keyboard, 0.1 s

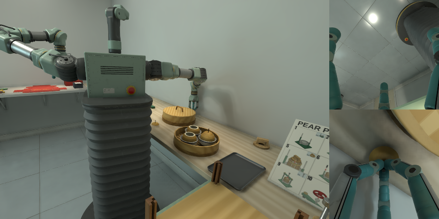R 288 442 1405, 4 100 3, -76 1 65, 1, tips 0 -9 147, 7 4 147, -8 4 146. L -659 140 1068, 0 100 0, 93 0 37, 142, tips 0 82 147, 71 -41 147, -71 -41 147. Base. Camera 490, 2 30 95, 100 -5 0

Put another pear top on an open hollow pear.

R> r21 s2 x1
